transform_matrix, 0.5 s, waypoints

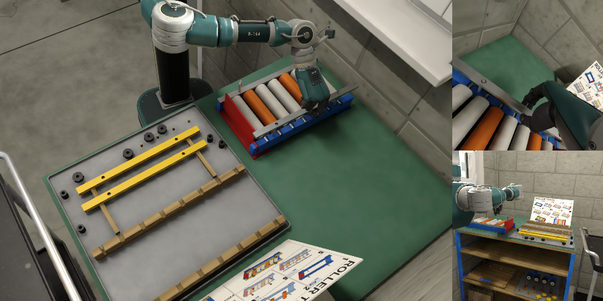R 605 190 110, 2 -4 -100, 99 16 1, 13, tips 15 32 124, 24 60 125, 7 60 125, -10 43 56, -22 42 51. Base. Camera 1122 -354 1013, -45 25 -86, 40 91 5
matrix: -0.164 0.986 0.021 0.605 0.985 0.165 -0.044 0.190 -0.046 0.014 -0.999 0.110; gripper: 0.013; thumb: 0.015 0.032 0.124; index: 0.024 0.060 0.125; middle: 0.007 0.060 0.125; ring: -0.010 0.043 0.056; little: -0.022 0.042 0.051
base: 0.000 0.000 0.000

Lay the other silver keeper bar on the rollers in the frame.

matrix: -0.164 0.986 0.021 0.605 0.985 0.164 -0.043 0.191 -0.046 0.013 -0.999 0.104; gripper: 0.000; thumb: 0.016 0.048 0.119; index: 0.023 0.054 0.123; middle: 0.006 0.050 0.119; ring: -0.010 0.043 0.055
